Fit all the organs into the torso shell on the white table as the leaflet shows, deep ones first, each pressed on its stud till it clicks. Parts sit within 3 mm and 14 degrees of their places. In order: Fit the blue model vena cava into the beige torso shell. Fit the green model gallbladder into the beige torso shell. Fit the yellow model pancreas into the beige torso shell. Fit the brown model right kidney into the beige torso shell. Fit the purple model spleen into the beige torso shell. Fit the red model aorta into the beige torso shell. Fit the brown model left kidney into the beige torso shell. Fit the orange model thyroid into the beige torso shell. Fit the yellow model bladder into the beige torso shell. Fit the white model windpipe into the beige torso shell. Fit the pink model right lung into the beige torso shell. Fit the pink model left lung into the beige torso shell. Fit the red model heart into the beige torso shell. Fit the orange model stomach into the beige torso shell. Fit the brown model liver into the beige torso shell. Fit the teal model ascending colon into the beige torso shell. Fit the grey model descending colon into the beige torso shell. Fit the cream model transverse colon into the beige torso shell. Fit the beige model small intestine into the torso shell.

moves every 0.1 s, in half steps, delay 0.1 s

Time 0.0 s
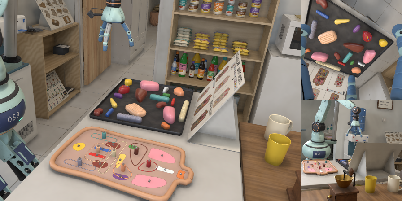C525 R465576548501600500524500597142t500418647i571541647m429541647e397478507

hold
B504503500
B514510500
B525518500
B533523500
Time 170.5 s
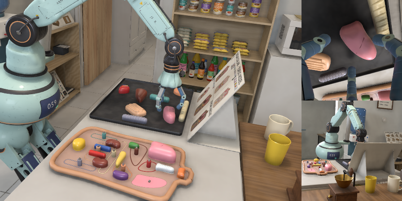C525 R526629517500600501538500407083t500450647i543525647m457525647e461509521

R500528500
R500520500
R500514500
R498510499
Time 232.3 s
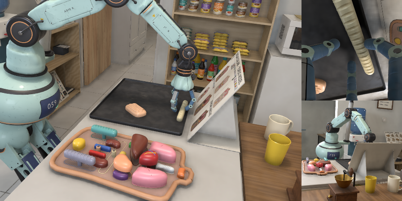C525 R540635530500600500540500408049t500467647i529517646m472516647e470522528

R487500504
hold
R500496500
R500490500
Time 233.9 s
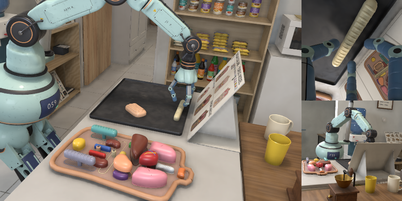C525 R545628531500600500597500475049t500467647i529517646m472516647e469522528

R500500500
hold
R500504500
R499520502500504500500
R499536502499506502500
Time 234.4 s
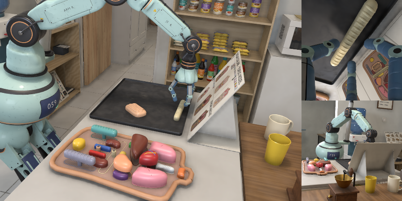C525 R545628531501600500597500476049t500467647i529517646m472516647e469522528

R500538500
R502534501500502500500
R500526500
R500518500
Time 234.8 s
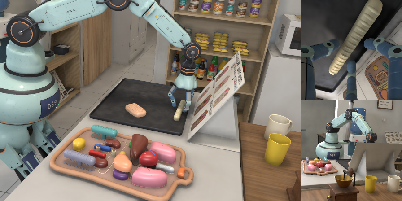C525 R545635531500600500596500473049t500467647i529517646m472516647e472527529

hold
hold
R500500500t500505500i496498500m505497500
hold
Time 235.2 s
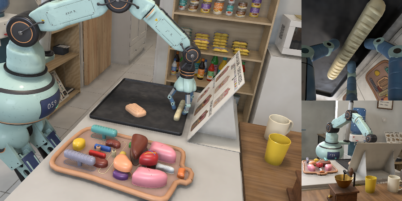C525 R545638531500600500596500473049t500467647i529517646m472516647e472528529

Rt500505500i496498500m505497500
Rt500505500i496498500m505497500
Rt500505500i496498500m505497500
Rt500505500i496498500m505497500
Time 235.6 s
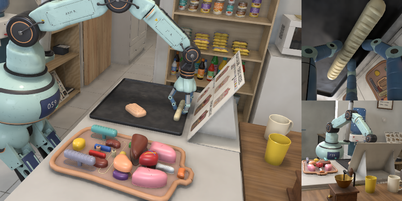C525 R545638531500600500596500473038t500473647i525514646m478513647e472528529

Rt500499500i496498501m501499500
Ri496497500
Rt500499499i496497500m500499499
Ri495496499
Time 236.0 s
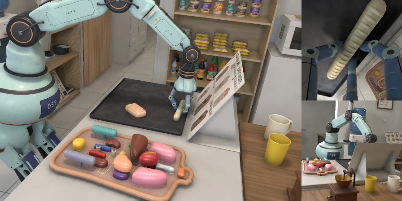C525 R545638531500600500596500473033t500474647i520512647m480512647e472528529

Ri495497500
Ri499499500m501499500
Rt500505499i496497498m505497498
Rt500508497i493495495m509495496
